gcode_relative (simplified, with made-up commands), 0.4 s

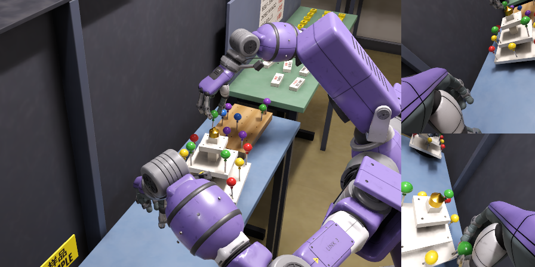R 566 -102 208, 0 -1 -100, 58 82 -1, 19, tips 15 29 124, 23 63 125, 6 62 125, -10 42 56. L 489 360 216, 0 0 -100, -77 64 0, 42, tips 15 -18 124, 24 -75 126, 6 -75 126, -10 -41 66. Camera 50 1063 980, 36 -75 -55, -90 -44 2

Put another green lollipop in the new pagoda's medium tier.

T1 G91 G1 X29.1 Y45.3 Z0.4 A0.0 B0.0 C0.0 S4.0
T2 G91 G1 X0.0 Y0.0 Z0.0 A0.0 B0.0 C0.0 S42.2
